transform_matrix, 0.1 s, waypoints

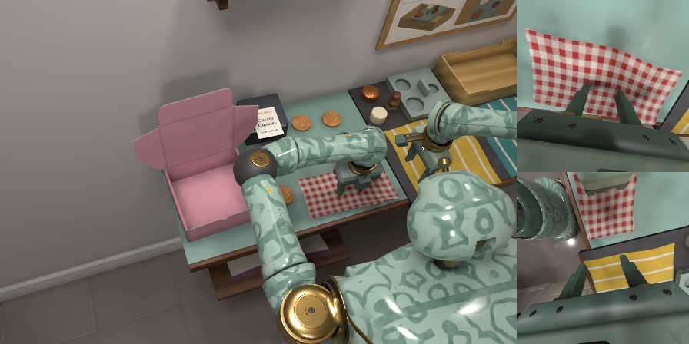R 439 -178 103, 0 1 -100, 100 7 0, 60. L 459 -23 21, 0 0 -100, 1 -100 0, 48. Base. Camera -79 427 1145, 49 -17 -86, -24 -97 5
right matrix: -0.072 0.997 0.003 0.439 0.997 0.072 0.012 -0.178 0.012 0.004 -1.000 0.103; gripper: 0.060
left matrix: 1.000 0.006 -0.003 0.459 0.006 -1.000 -0.003 -0.023 -0.003 0.003 -1.000 0.021; gripper: 0.048
base: 0.000 0.000 0.000

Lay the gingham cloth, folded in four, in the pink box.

right matrix: -0.074 0.997 0.008 0.439 0.997 0.074 0.011 -0.178 0.011 0.009 -1.000 0.103
left matrix: 1.000 0.019 0.004 0.461 0.019 -1.000 0.001 -0.024 0.004 -0.001 -1.000 0.007
base: 0.000 -0.001 0.000
